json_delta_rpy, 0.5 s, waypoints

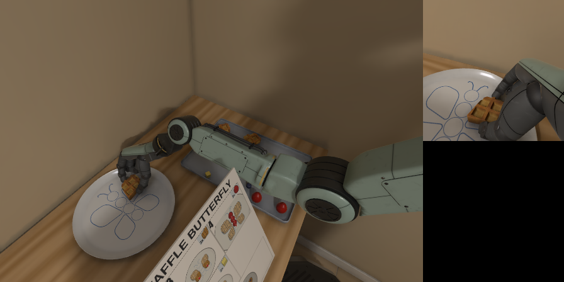R 629 416 25, -21 45 -87, 90 44 0, 31, tips 20 22 148, 19 89 149, 8 53 77, -14 51 69. Base. Camera 217 390 593, 57 -36 -74, -52 -85 2

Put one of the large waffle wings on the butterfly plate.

{"arm": {"position": {"x": -3.2, "y": -0.7, "z": 0.9}, "rotation": {"roll": 0.0, "pitch": 0.0, "yaw": 5.9}, "grip": 0.14, "thumb": {"thumb_x": 0.1, "thumb_y": 5.4, "thumb_z": -0.6}, "index": {"index_x": 0.6, "index_y": -5.2, "index_z": -0.6}, "middle": {"middle_x": 0.0, "middle_y": 0.0, "middle_z": -0.1}, "ring": {"ring_x": 0.0, "ring_y": 0.0, "ring_z": -0.1}}}
